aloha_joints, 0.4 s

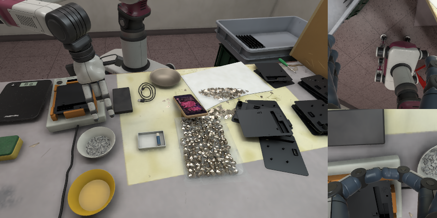R joints 127 110 72 116 89 87 -132, 385 -540 90, 8 10 -99, 76 -65 0, 0, tips 0 -9 129, 23 93 137, 0 6 131, -23 92 137. L joints 149 47 75 110 121 96 -29, 500 209 324, 0 0 -100, 0 -100 0, 126, tips 0 76 145, 23 -74 147, 0 -74 147, -23 -74 147. Torso joints 119. Camera 787 -799 489, -38 59 -72, 82 57 4
[2.598, 0.820, 1.311, 1.926, 2.115, 1.669, -0.501, 1.00, 0.000, 0.076, 0.145, 0.023, -0.074, 0.147, 0.000, -0.074, 0.147, -0.023, -0.074, 0.147, 2.215, 1.915, 1.252, 2.027, 1.559, 1.523, -2.311, 0.00, 0.000, -0.009, 0.129, 0.023, 0.093, 0.137, 0.000, 0.006, 0.131, -0.023, 0.092, 0.137, 0.119]

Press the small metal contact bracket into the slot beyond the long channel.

[2.598, 0.819, 1.311, 1.925, 2.114, 1.669, -0.501, 1.00, 0.000, 0.076, 0.145, 0.023, -0.074, 0.147, 0.000, -0.074, 0.147, -0.023, -0.074, 0.147, 2.203, 1.968, 1.236, 2.003, 1.541, 1.506, -2.425, 0.00, 0.000, -0.009, 0.129, 0.023, 0.093, 0.137, 0.000, 0.003, 0.129, -0.023, 0.092, 0.137, 0.119]
